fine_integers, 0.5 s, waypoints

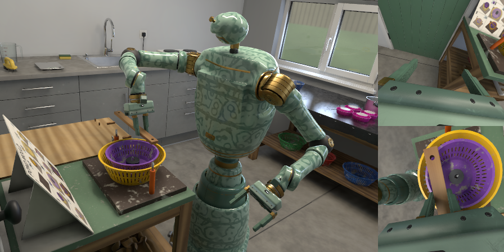R 472 -84 176, 3 31 -95, 100 -7 1, 29. L 365 389 34, 86 -18 -48, -13 -98 13, 110. Base. Camera 1061 808 677, -63 -67 -40, -75 66 9
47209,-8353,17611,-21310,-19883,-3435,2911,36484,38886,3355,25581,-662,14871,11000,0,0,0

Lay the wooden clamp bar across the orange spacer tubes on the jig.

47237,-8401,17615,-21311,-19881,-3427,1741,36501,38857,3352,25594,-670,14873,11000,444,5664,-8
